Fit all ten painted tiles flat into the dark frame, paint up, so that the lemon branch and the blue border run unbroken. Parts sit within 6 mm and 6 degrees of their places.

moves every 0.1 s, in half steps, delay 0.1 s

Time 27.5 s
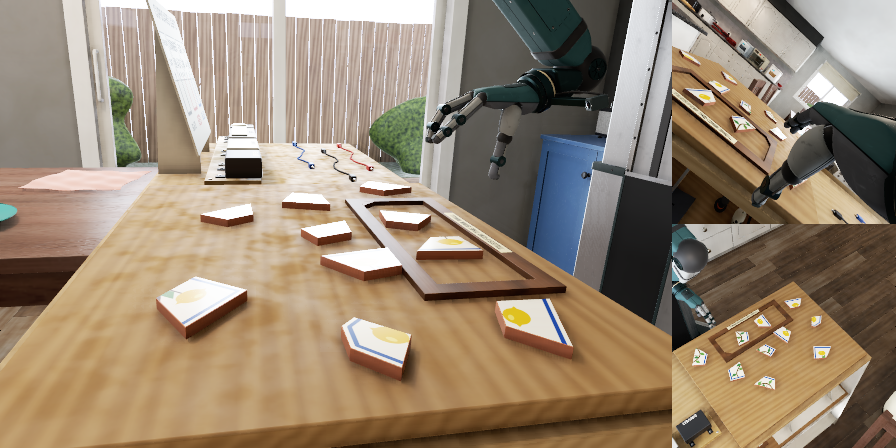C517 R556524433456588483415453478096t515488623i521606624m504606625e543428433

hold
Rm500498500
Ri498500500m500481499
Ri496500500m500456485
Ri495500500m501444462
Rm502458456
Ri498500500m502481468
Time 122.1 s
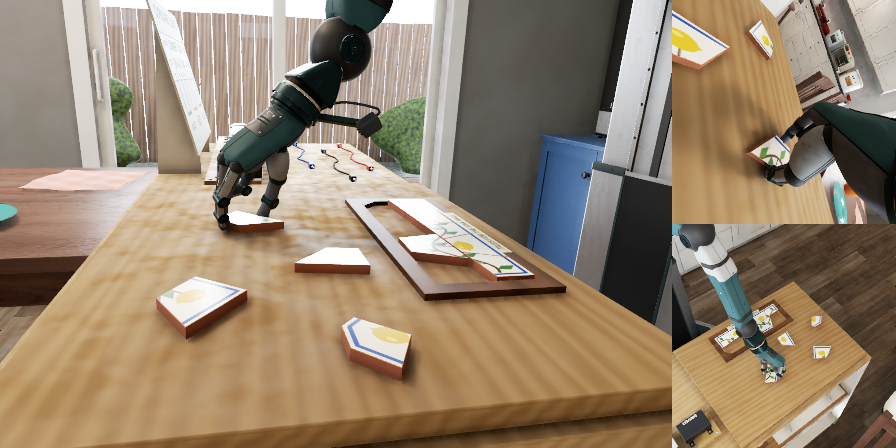C517 R478540397487598516421499439027t514516624i515573625m507544567e543410425

R494500509462560481500
R496500509460560486500
R499500508456560491500
R501502509455558495500
R503502510455554499500
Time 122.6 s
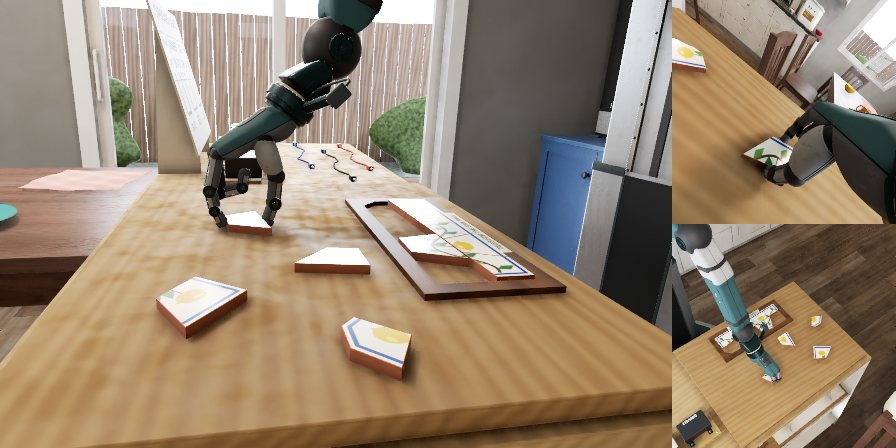C517 R478540398501598480400499491027t514516624i515572625m507544567e542411429

R503500508456548502500
R506490507466534504500
R517480507479520504500
R541472510495504502500
R568470512506492500500
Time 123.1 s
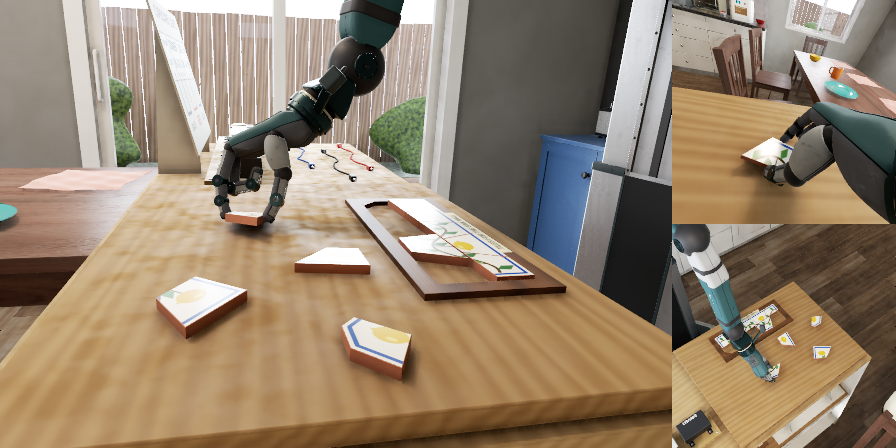C517 R482536399489588454402500522026t514517624i515572625m507544567e542408429

R597474515513484499500
R615482518517480496500
R624492519519478497500
R623502517518476499500
R609512513516478498500
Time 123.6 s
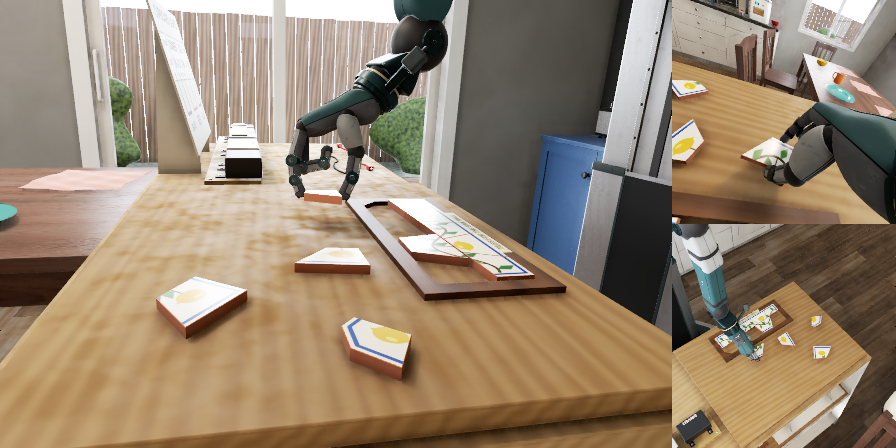C517 R509532405496593464400499507026t514517624i515572625m507544567e544397427

R588516512512482496500
R555516507508488497500
R527512502
R510508497
hold
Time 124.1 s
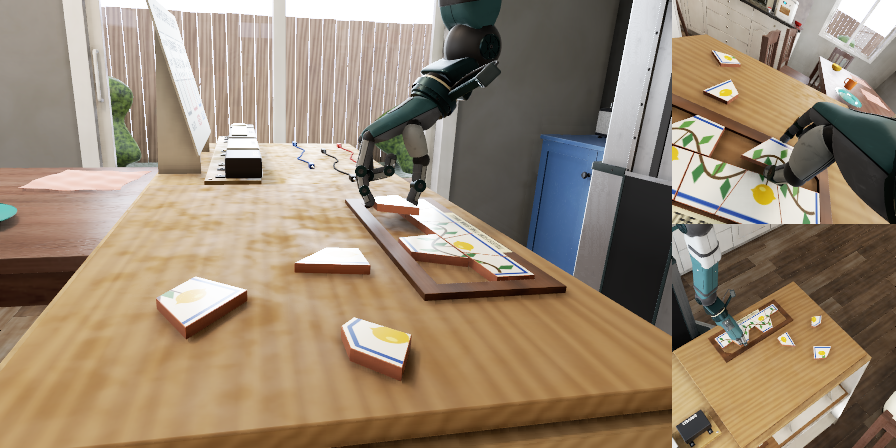C517 R525536408501596471400500496026t514517624i515572625m507544567e545399424

hold
R500498500
hold
hold
hold
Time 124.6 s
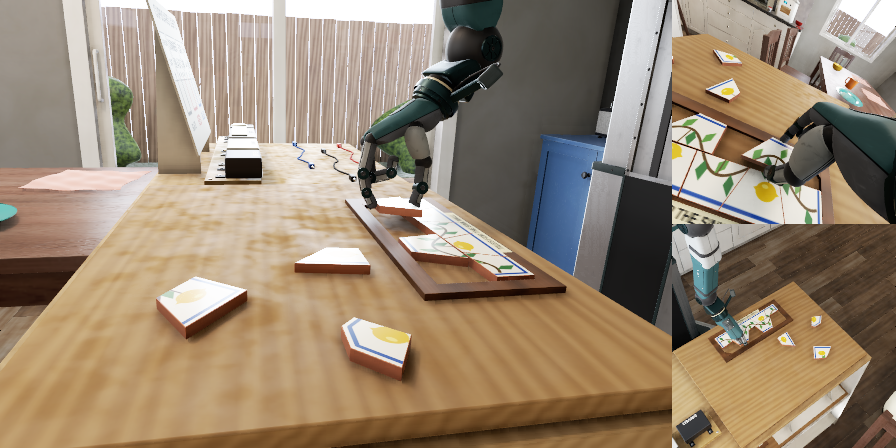C517 R525536408501596471400500496026t514517624i515572625m507544567e545399424

R498504499503498499500
R496508500504496495500
R496510500507496494500
R496508500505496493500
hold
hold
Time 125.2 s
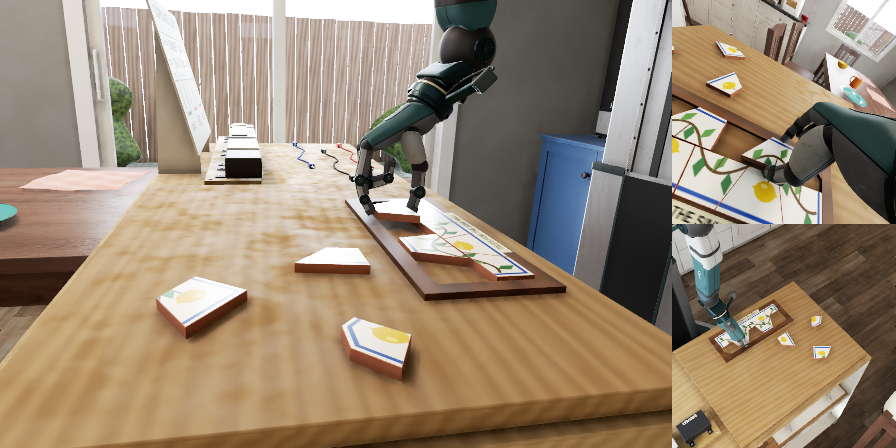C517 R525538408506597475400505493026t515517624i515572625m507544567e545399424

R500500500500500500500
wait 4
Rt501503500i501497500
R500498500t499500500i500499500
Rt500498500i500502500
Rt500496500i500504500
Rt500494500i500509500m500500502
Rt500496500m500499504
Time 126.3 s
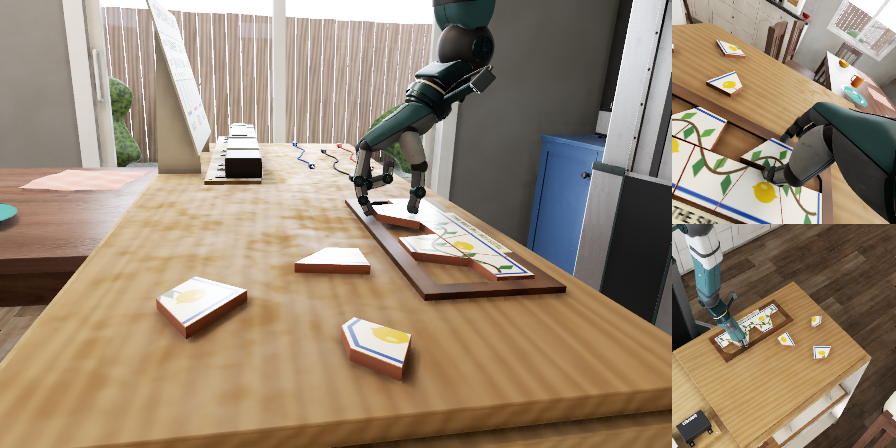C517 R524538408506597475400505493031t514514624i515575625m507544567e545399424

Rt500499500i500505500m500499505
Rt501501500m500500505
R503500499
R510502497500498500500
R516502498
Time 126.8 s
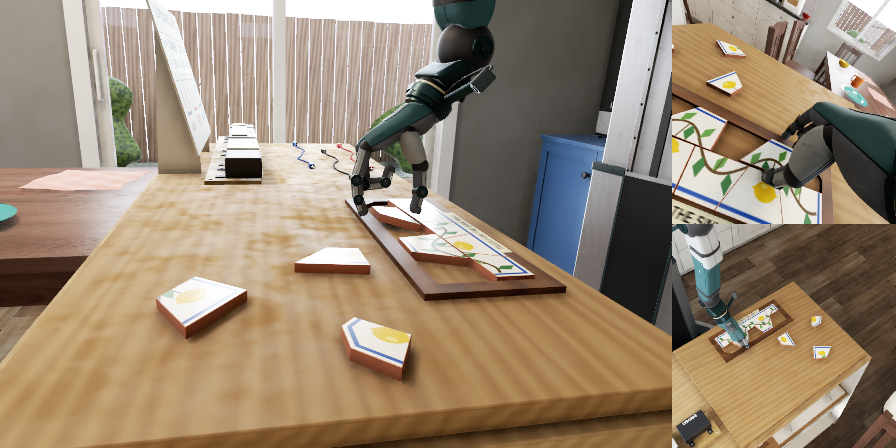C517 R525538407506597475400505492036t515512624i515582626m507544573e545399423

R520500499500498500500m500500501
R519500501500498500500
R514500503
R510500502
hold
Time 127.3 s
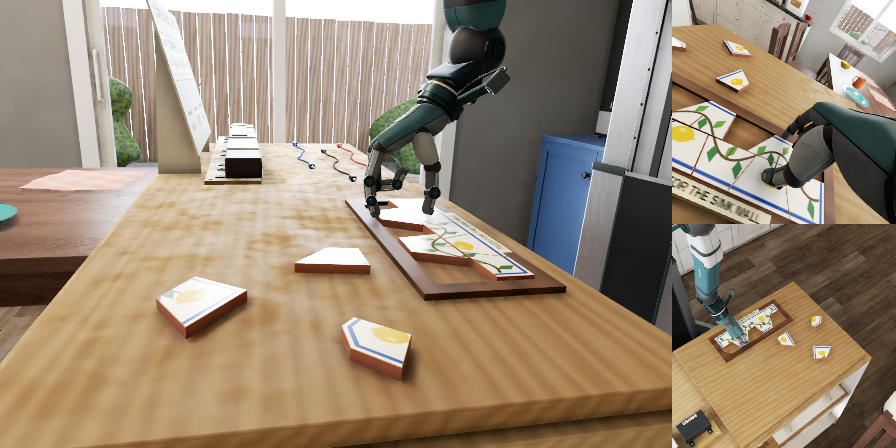C517 R529538408506597475400504491036t515512624i515582626m507544574e545399423

Ri500499500
Ri500498500
hold
R498500499t500493500i501505500
R496498500i501506500
R490490494501496503500i501507499
R484478485506488507500t500498500i500503500
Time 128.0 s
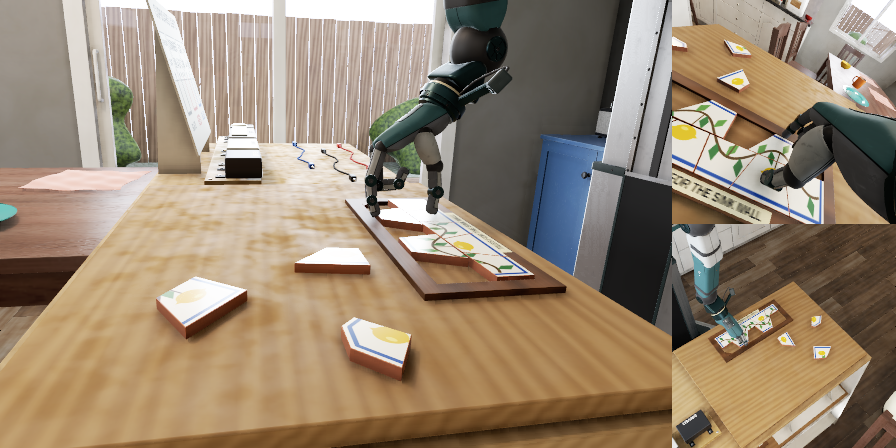C517 R528537407506597476401504490045t515506624i516588625m507544574e545398422

R481472473512472513500i499500500
R478472457520456521500
R478474446526446527500
R478476442528442533500
R479482440529442535500
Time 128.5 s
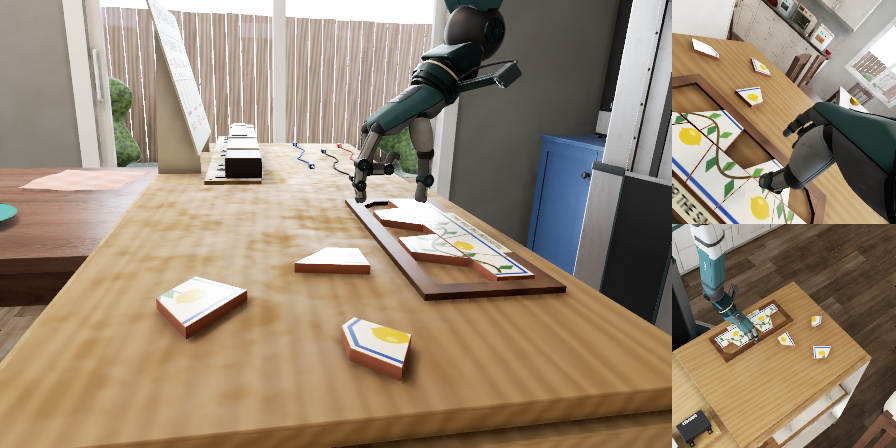C517 R523531398494600492410491456046t515505624i515589625m507544574e549393416

R480488438528444537500
R478494437529444540500
R479502440531446540500
R481510441530448542500
R481518441530450544500
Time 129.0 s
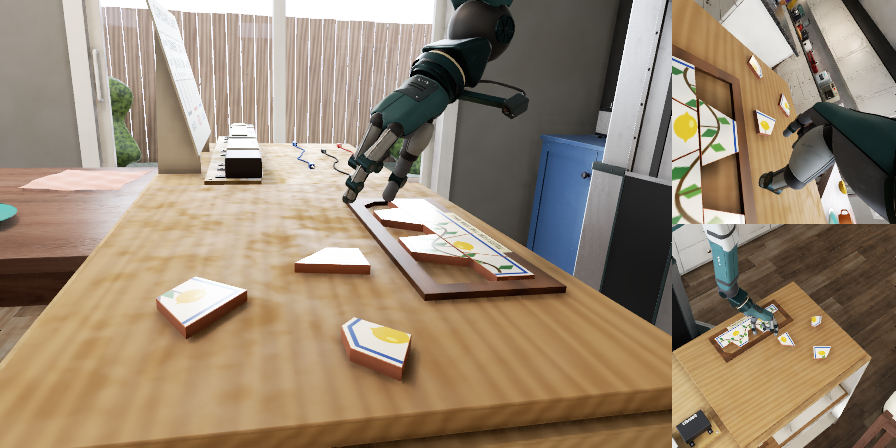C517 R515529383458590508450484415046t515505624i515589625m507544574e554397408

R480524442530452544500
R481530445530456544500
R484528455526464538500
R489522470517476526500
R494512483509488514500
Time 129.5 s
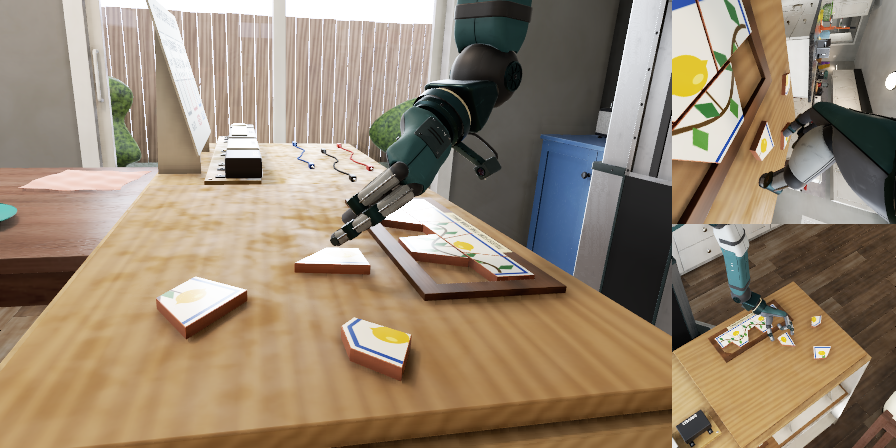C517 R509535369425566506491498400046t515505624i515589625m507544574e557411402

hold
R503500499
hold
R500500500500500500500
R500500500
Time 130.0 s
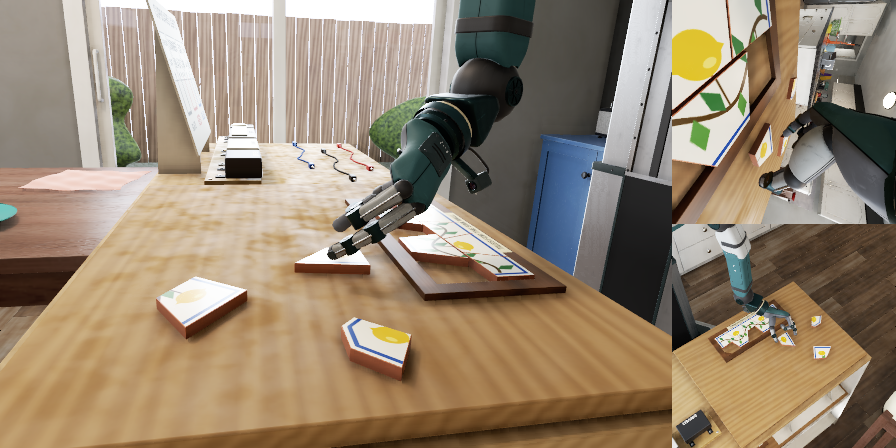C517 R508536367422562505494500400046t515505624i515589625m507544574e558412402

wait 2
R501510503t500505500i500495500
R501522503
R501524503t500505500i500495500
R501522503t500505500i500495500
R501514503t500504500i500495500
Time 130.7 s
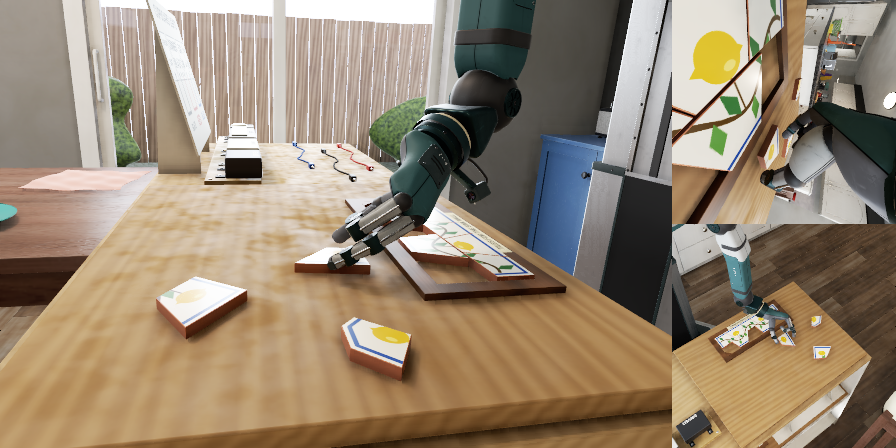C517 R509540368422563505494500400038t515510624i515583625m507544574e558417402

Ri500495500
R500500500t500503500i500495500
Rt500503500i500495500
Rt500504500i500495500
Rt500504500i500498500
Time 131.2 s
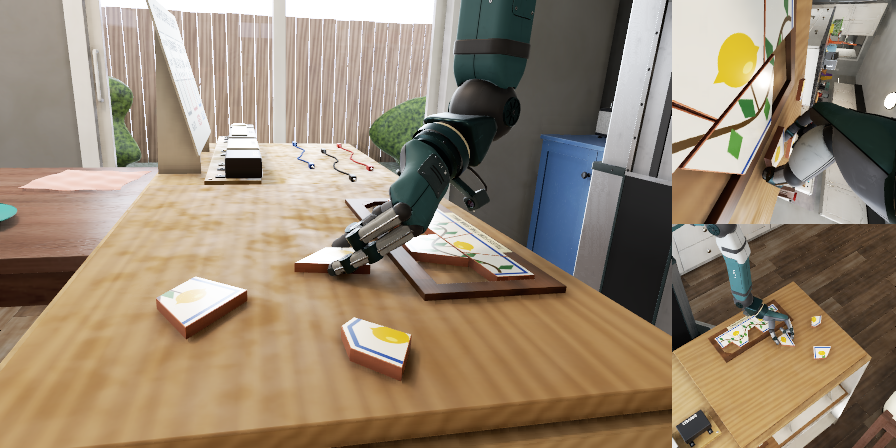C517 R508541368422562505494500400029t515515624i515576626m507544574e558418402

Rt500502500i500497500
Rt501504500i501494499m500500497
hold
Rt501506499i501493499m500500497
Rt500506499i500495499m500500497
R500498500497504490500m500500497
R498496499497510480500m500500497
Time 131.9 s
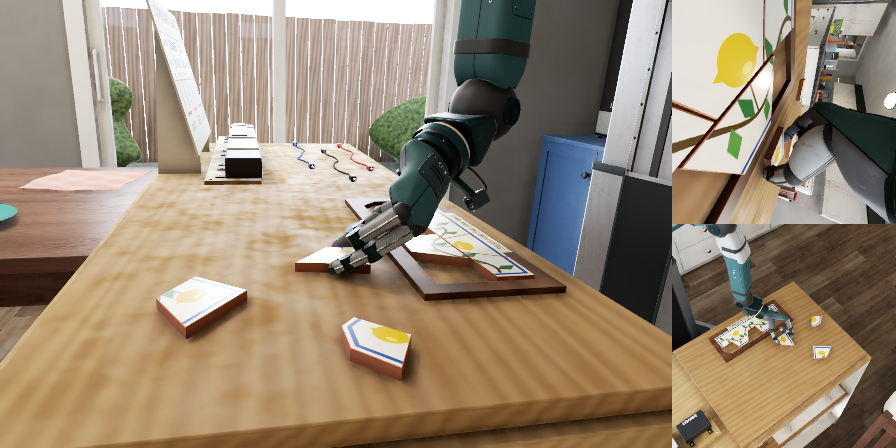C517 R509541368424564505493500400028t515516624i515575625m507544570e558417402

R494494500493522463500
R490494498490534451500i501494500m500500498
R490494498486542445500
R490494498483548446500
R492496499479554451500
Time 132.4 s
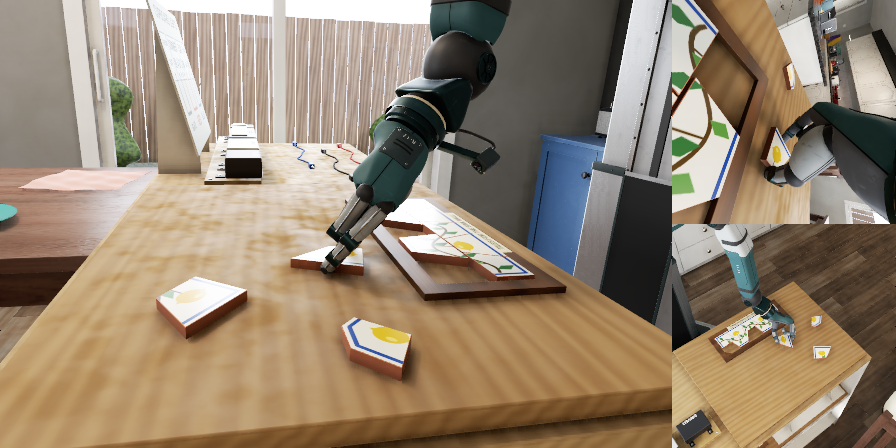C517 R508541368461591515461499408028t514516624i515575626m507544567e556407404

R491498501475556455500
R492498503472558463500
R491500505470560467500
R493500508466562471500
R494500509462562476500
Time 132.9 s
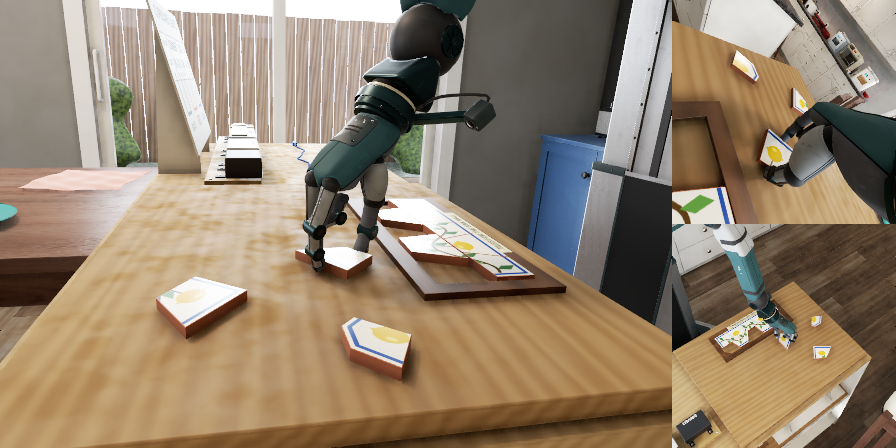C517 R508540368500600498418499442028t515516624i515575626m507544567e554406407

R496502509459560479500
R498502510457558483500
R500502511453556488500
R501500509454550492500t502505500
R503488508465534497500
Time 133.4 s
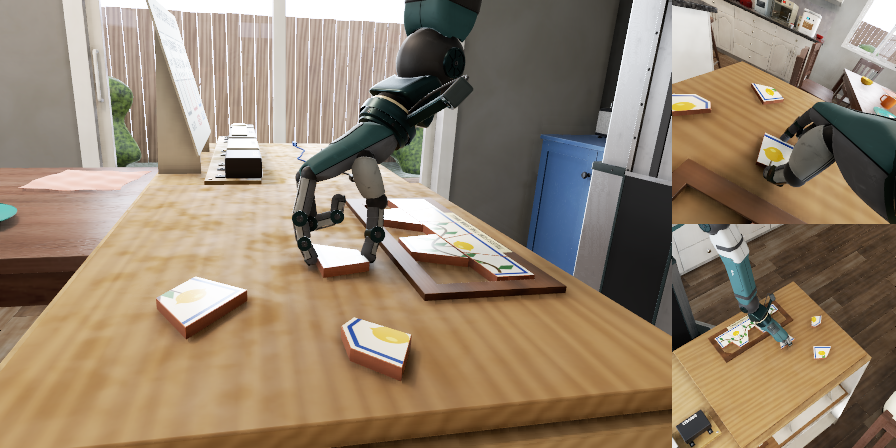C517 R507540369503590457400500492028t515516624i515575626m507544567e552409409

R507476509478520500500
R520468525494506500500
R538468545508496501500
R559478567519488501500
R572490583523486501500
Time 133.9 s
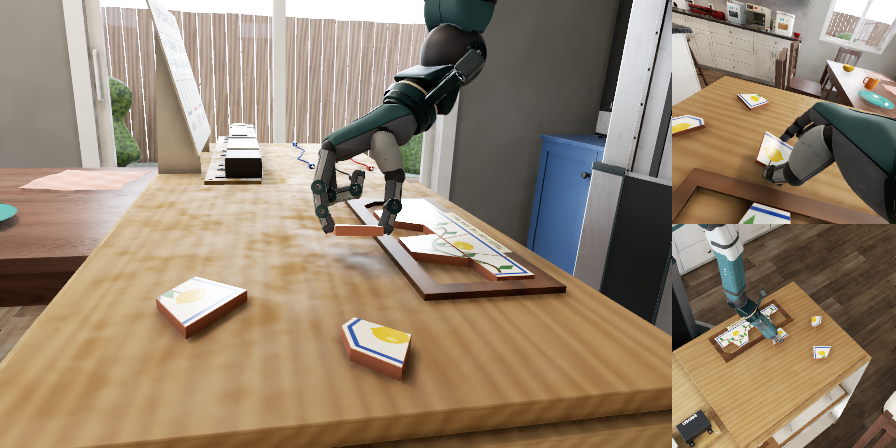C517 R515533378501589455400499496028t516515624i515574626m507544567e551400412

R571504580522486500500
R559514567519488501500
R537518541513492499500
R519514518
R506508507
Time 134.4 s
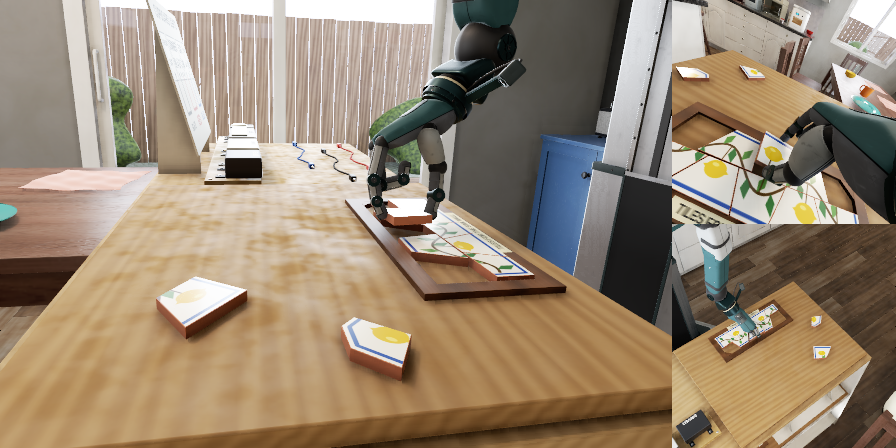C517 R528536394504594467401500488028t516515624i515574626m507544567e549399415

hold
hold
Rt499506499
hold
hold
hold
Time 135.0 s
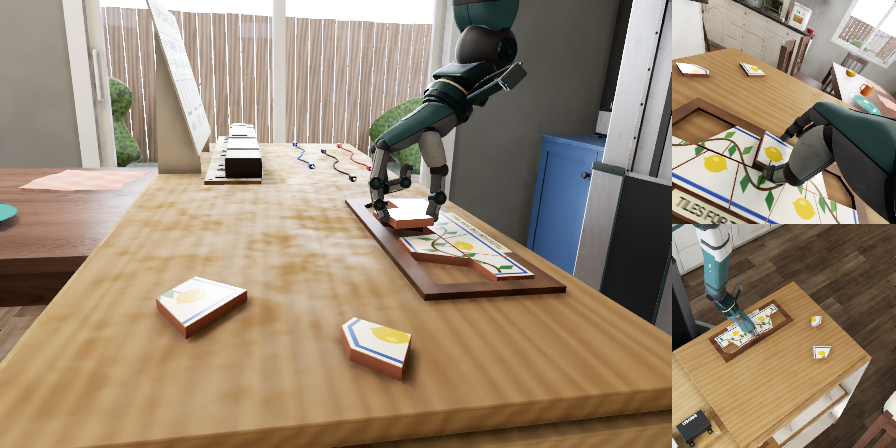C517 R528536394504595468401500488028t515516624i515574626m507544567e549400415

R498504499503498499500
R496508499506496496500
R496508499509494495500
R496506499509494495500
R498504499
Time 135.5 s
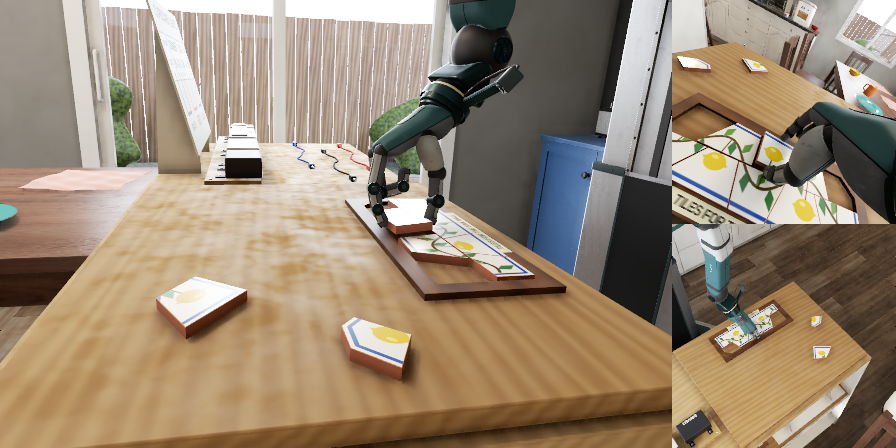C517 R528538394508596472401503485028t515516624i515574626m507544567e549399415

hold
hold
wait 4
Rt500503500i500497500
Rt501500500i500499500
Rt500498500i500502500
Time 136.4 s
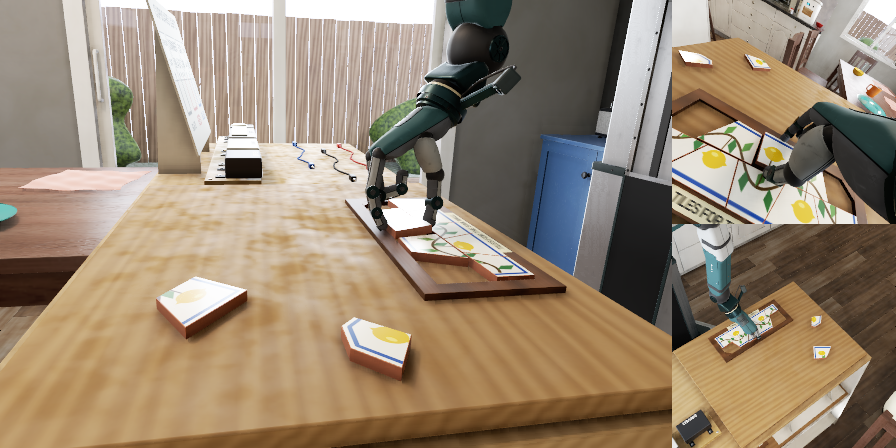C517 R528538394509596473401504484029t515515624i515575626m507544567e549399415

Rt500496500i500504500
Rt500494500i500509500m500500502
Rt500496500m500500504
Rt500499500i500505499m500500506
Rt500501500i500501499
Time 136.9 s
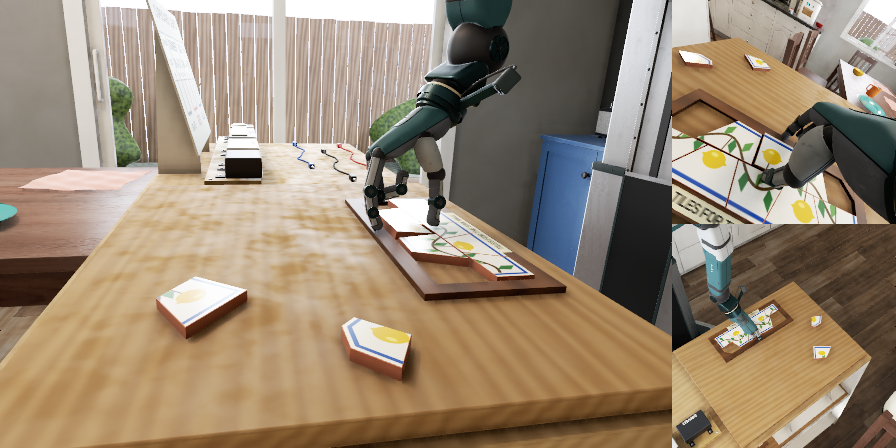C517 R528538394509596473401504484038t515510624i515583626m507544569e549399415

R502500501i500499499m500500503
R509500506i500499500
R515500506m500500501
R516500504
R514500501500498500500
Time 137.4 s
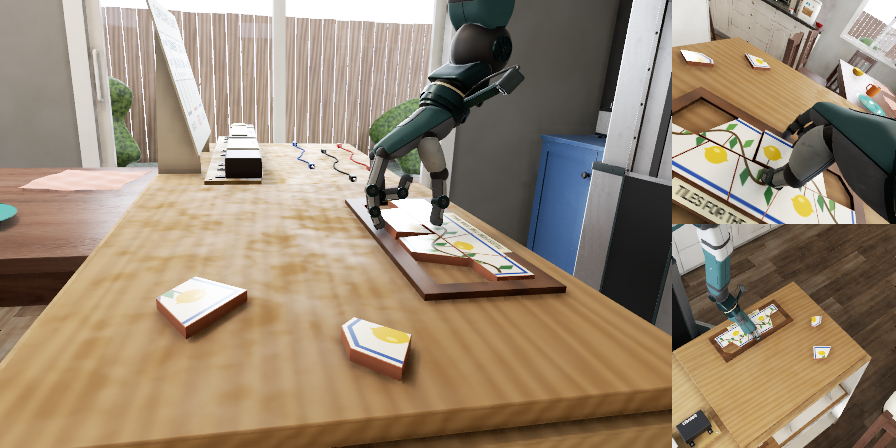C517 R530538395509596473401505484037t515511624i515583625m507544574e549399414

R514500503
R510500502
hold
Ri500499500
hold
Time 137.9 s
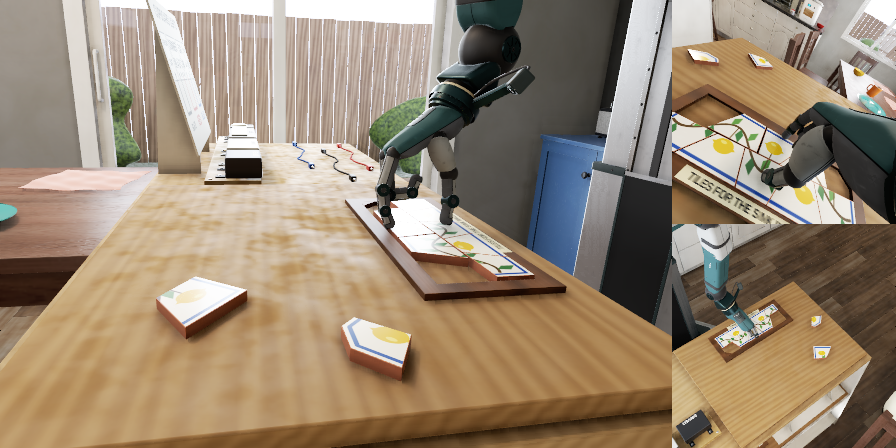C517 R532538395509596473402504483037t515511624i515583625m507544574e550399414

hold
R498498499t500498500i500501500
R493496497i500502500
R487486484502494501500
R484476465505488504500
R478470435509476506500
R474470408512464507500
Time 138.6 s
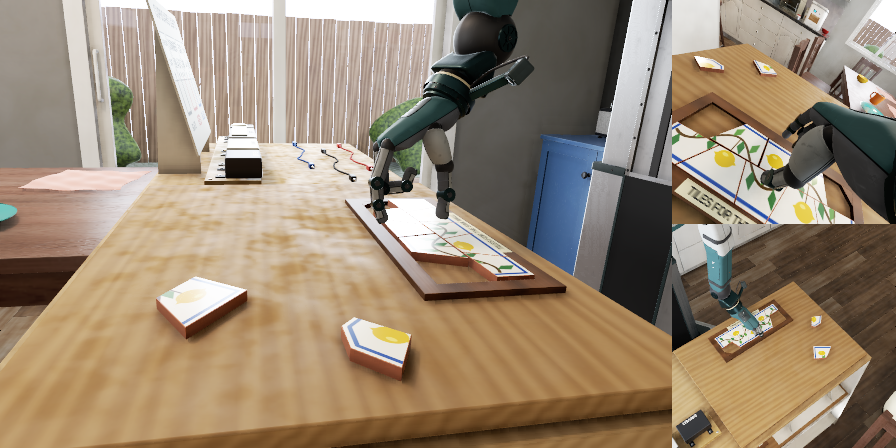C517 R528534387509597478404503474040t515509624i515585625m507544574e552395411

R474476388515458510500
R474484382514458512500
R475490380514458512500
R475496380514460512500
R475504380514460512500
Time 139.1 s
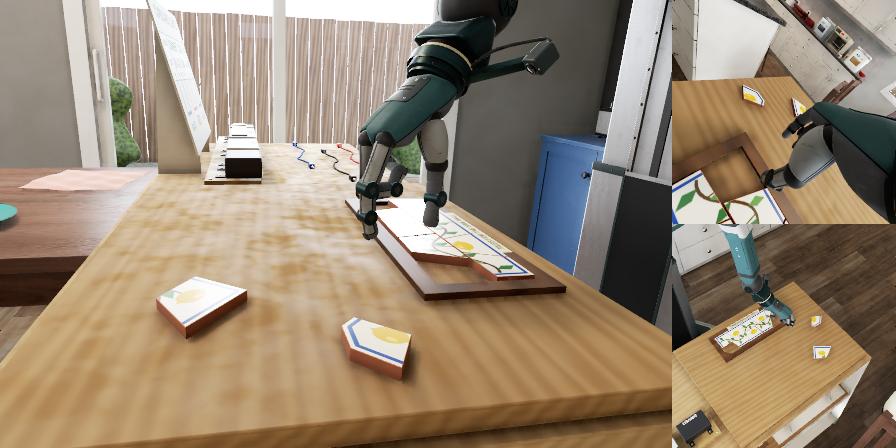C517 R521530357504600495421500439040t515509624i515585625m507544574e561395401

R475510380512462513500
R477518385512464513500
R479520397510468513500
R485518425506476511500
R492512456501486507500
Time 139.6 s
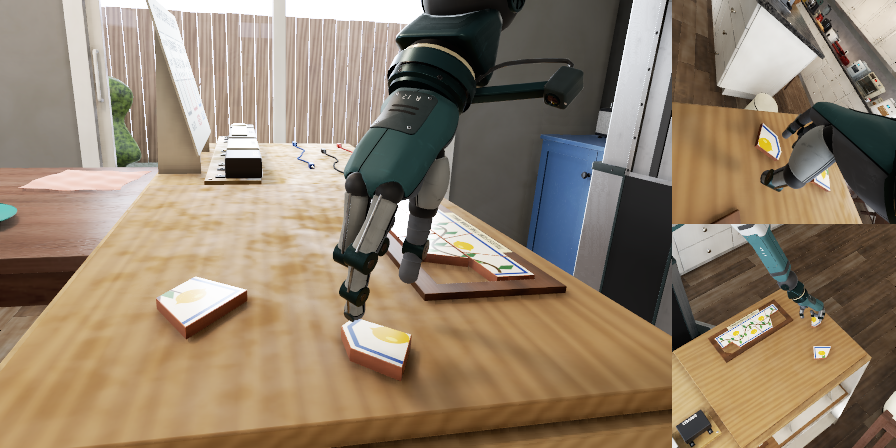C517 R514534330493600505443501418040t515509624i515585625m507544574e566411393

R497506480
R500502494499498502500
hold
hold
hold
hold
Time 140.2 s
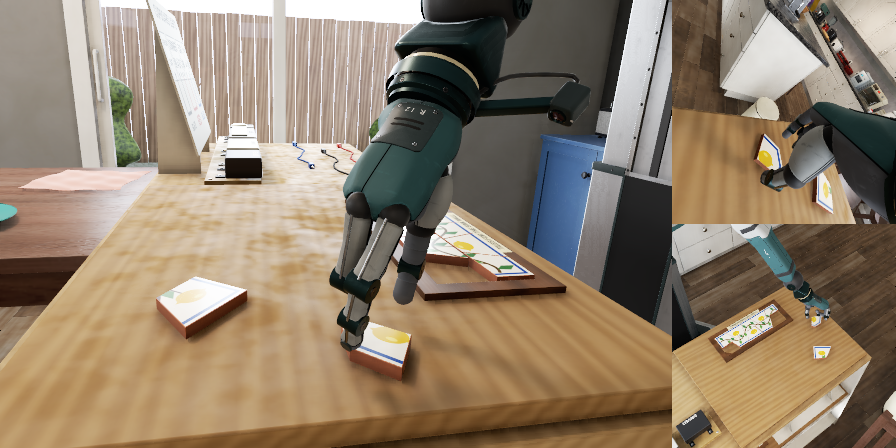C517 R514535327491599505446500416040t515509624i515585625m507544574e567414393

R499510502t500505500i500495500
R499520502
R499526502t500505500i500495500
R498522499t500504500i500495500
Rt500503500i500495500
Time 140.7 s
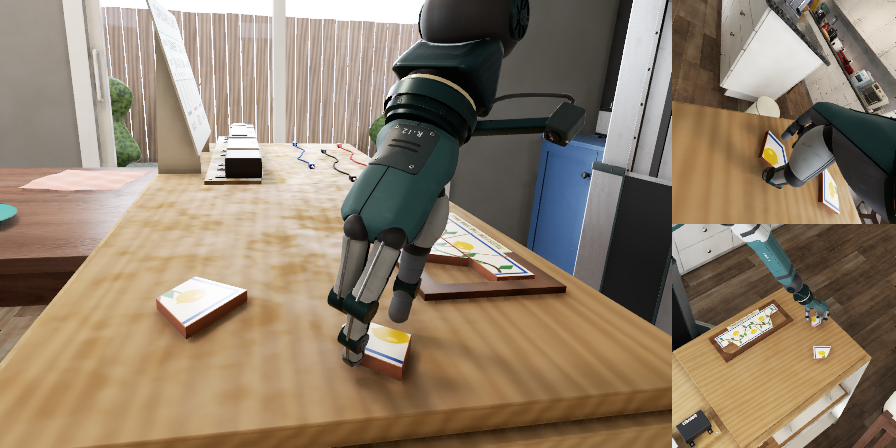C517 R514540327491599505446500416032t515514624i515579625m507544574e567419393

R500502500t500503500i500495500
Rt500503500i500495500
Rt500504500i500495500
Rt500504500i500495500
Rt500504500i500495500
Rt500502500i500498500
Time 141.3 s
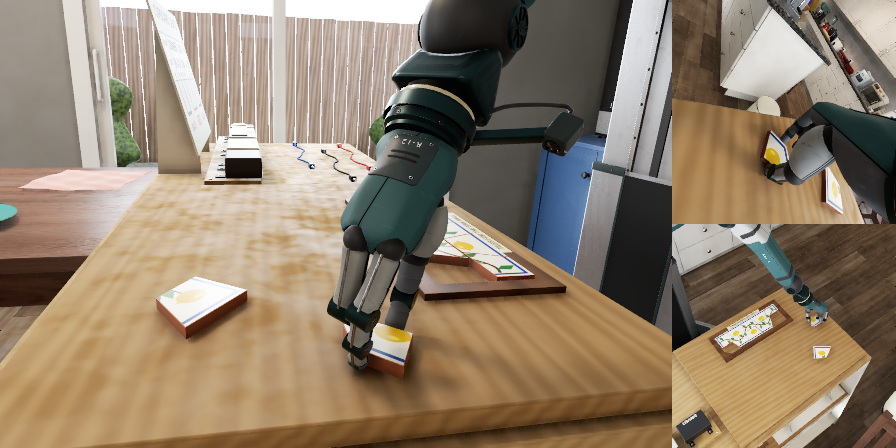C517 R514540327491599505446500416023t515519624i515571625m507544573e567420393

Rt501504499i501495499m500500498
Rm500500497
Rt501506499i501494499m500500497
R500500500499502497500m500500497
R499500502496510494500m500500497
R497500501491518490500m500500497
R497500503483534483500
R496500505477548476500
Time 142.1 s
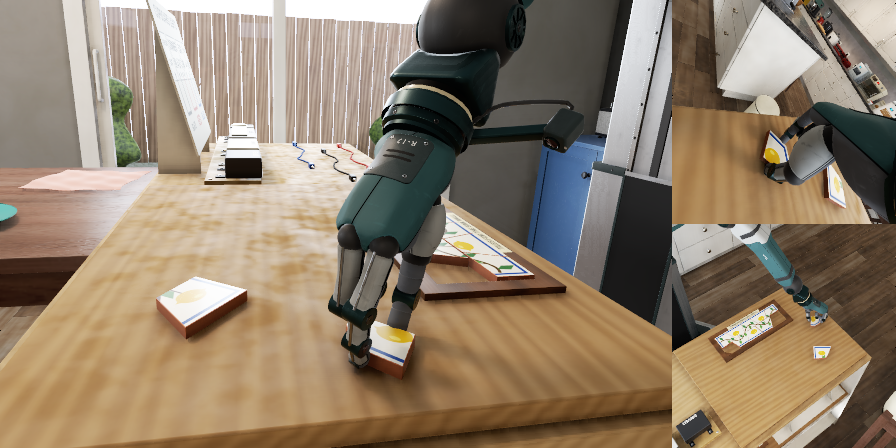C517 R514540327497600501437499422023t515519624i515571625m507544568e567420394

R495498507472552474500
R496496509470550477500
R499488513476538484500m500500499
R500478522486522492500
R503474551496510499500
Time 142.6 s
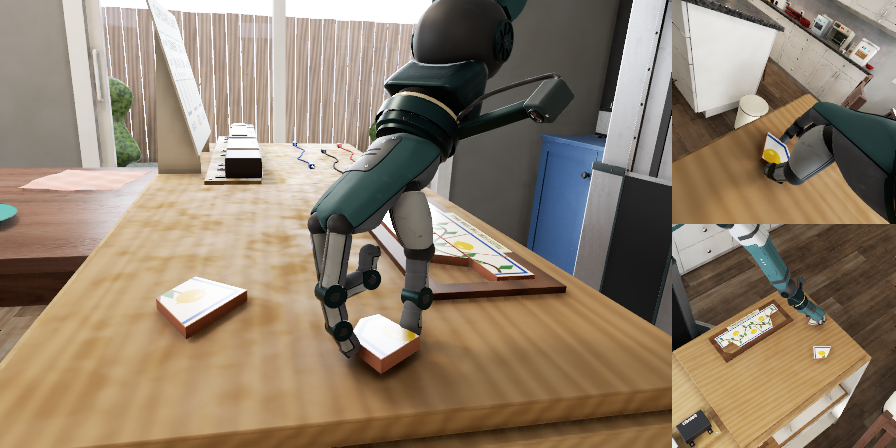C517 R514538330513596475411500455023t515519624i515571625m507544567e565415395

R507476580502506501500
R510480605506504502500
R511484623509502506500
R513488630509504504500
R513492630509506504500
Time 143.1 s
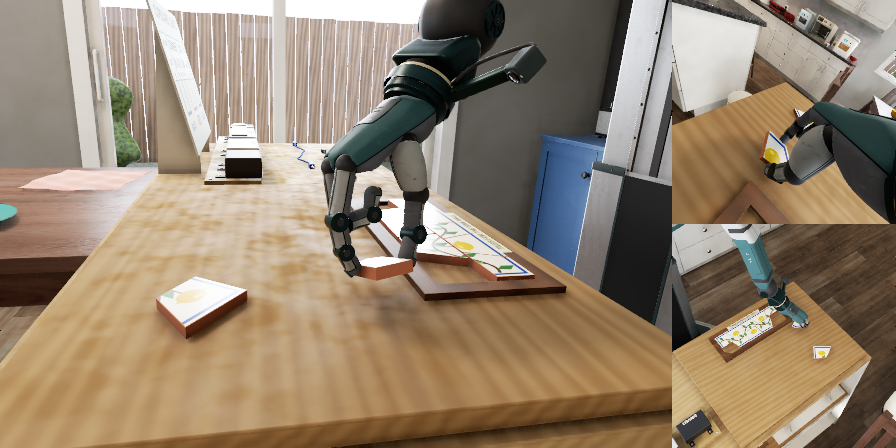C517 R516533354509597478409499459023t515519624i515571625m507544567e558399403

R513496630509506504500
R513498630510508502500
R512502632510510502500
R510504631510512502500
R512506632510514502500
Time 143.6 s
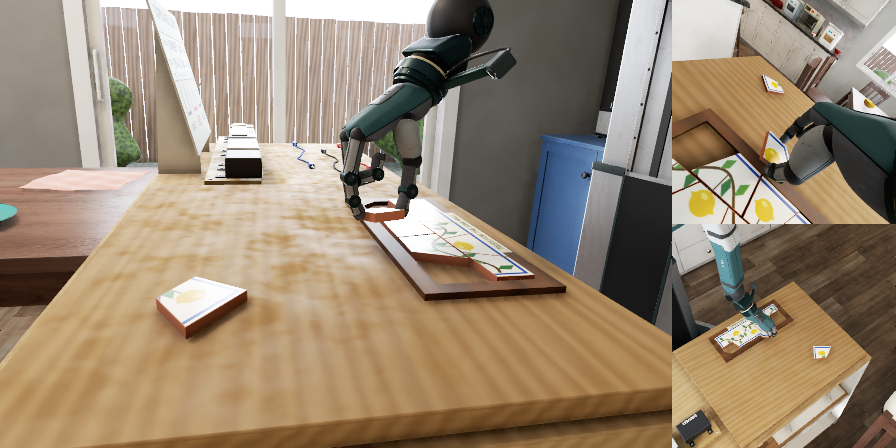C517 R519532389504599485406499467023t515519624i515571625m507544567e549393416

R511508629510514502500
R510512616511514500500
R507516595509512499500
R503516562506508500500
R501510530
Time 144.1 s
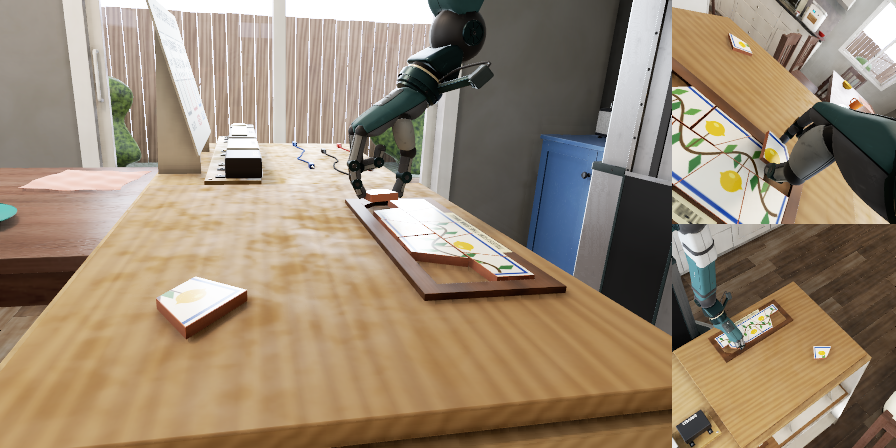C517 R522535418502600492402500478023t515519624i515571625m507544567e543395431

R499506513
hold
hold
hold
hold
hold
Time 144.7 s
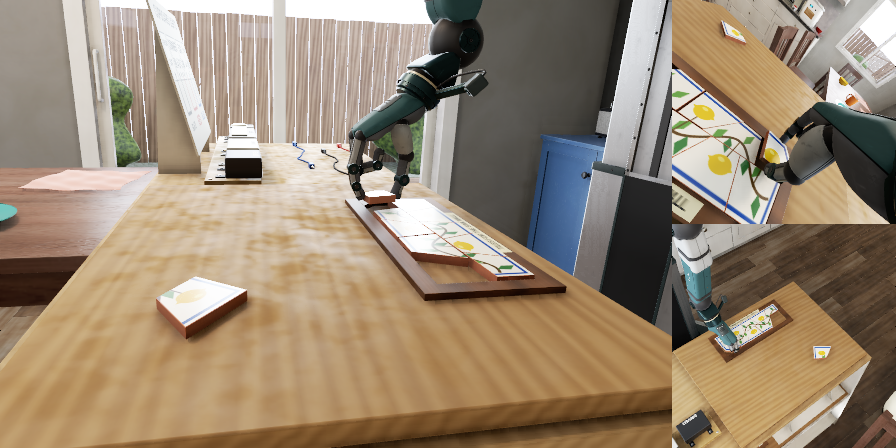C517 R522536421502600493402500479023t515519624i515571625m507544567e542396432

hold
R498504499501500498500
R496508499502500494500
R496508500502500494500
R496508500502500494500
hold
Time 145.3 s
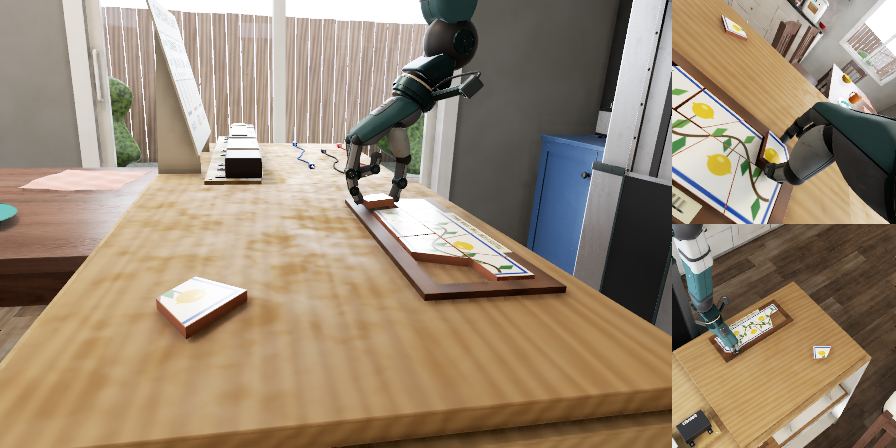C517 R521538421505600494402504479023t515519624i515571625m507544567e542397432

hold
hold
hold
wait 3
Rt500503500i500497500
Rt501500500i500499500
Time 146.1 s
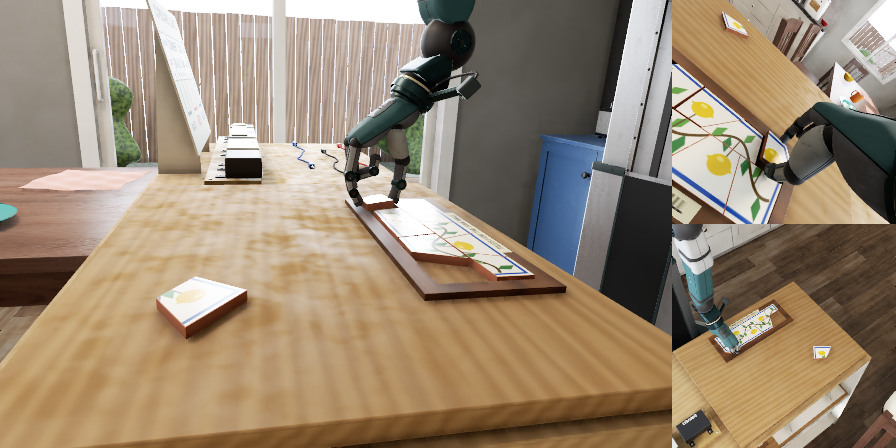C517 R521538421506600495402505479023t515519624i515571625m507544567e542397432

R500498500t500498500i500502500
Rt500496500i500504500
Rt499494500i500508500m500500502
Rt500496500m500500505
Rt500498500m500500506
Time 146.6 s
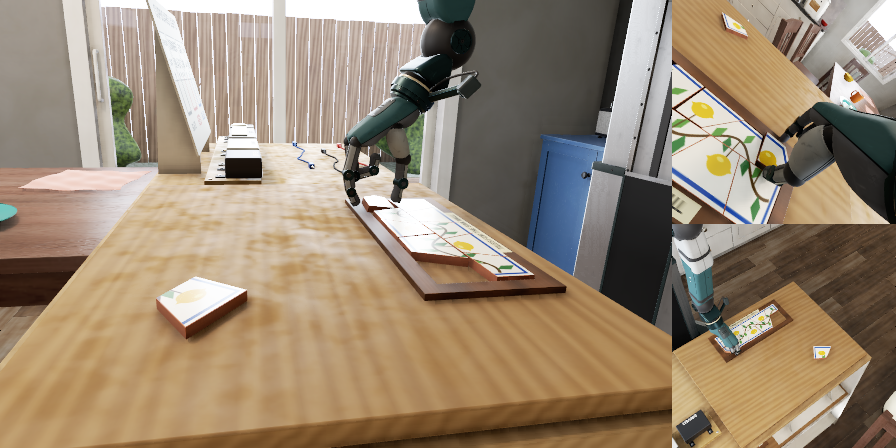C517 R521538421506600495402505479032t515514624i515579626m507544569e542396432

hold
R504500501m499500503
R512502503
R517502505
R520500504
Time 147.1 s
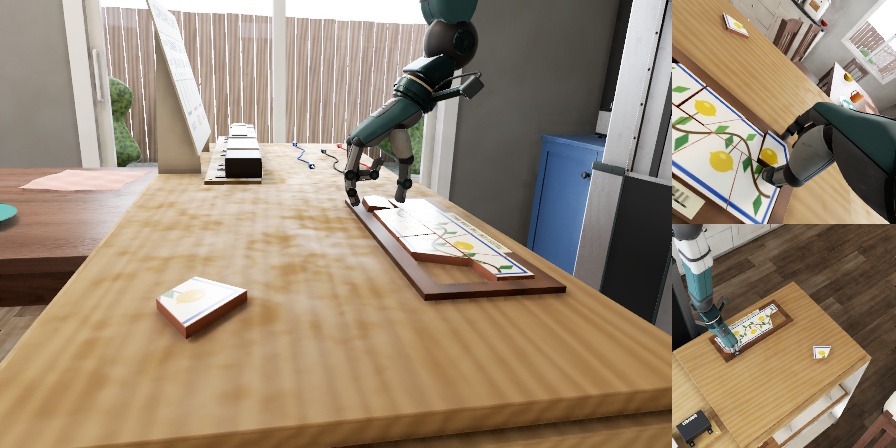C517 R523538421506600494402505479033t515513624i515580626m506544574e542397432

R518500503
R516500504
R512500503
hold
R502500501
